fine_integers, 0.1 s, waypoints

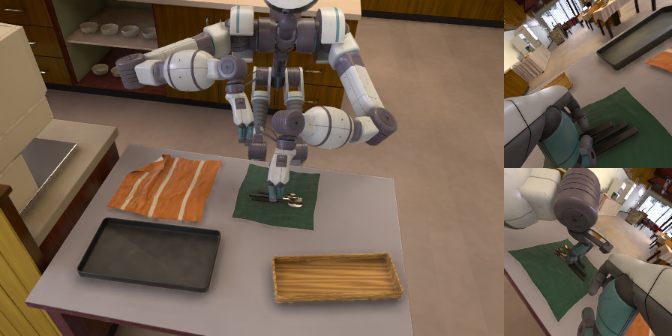R 659 -165 130, 0 1 -100, 98 18 0, 13, tips 24 35 133, 26 82 135, 9 54 93. L 841 -59 36, 0 -1 -100, -99 10 0, 0, tips 23 -42 133, 27 -71 135, 9 -55 79. Base. Camera 1760 -144 997, -74 0 -67, -1 100 2
65948,-16475,12988,-20105,-24064,-154,1304,2394,3458,13340,2577,8165,13491,860,5439,9275,84078,-5898,3557,21015,-23305,132,11,2325,-4233,13273,2732,-7052,13548,897,-5517,7944,0,0,0

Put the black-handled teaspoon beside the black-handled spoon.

65947,-16467,12991,-20181,-23978,-143,1350,2408,3434,13351,2581,8227,13494,861,5441,9289,83214,-7547,2061,21136,-23222,112,0,2552,-5182,12822,2903,-6054,13025,898,-5519,7934,-29,10,-1
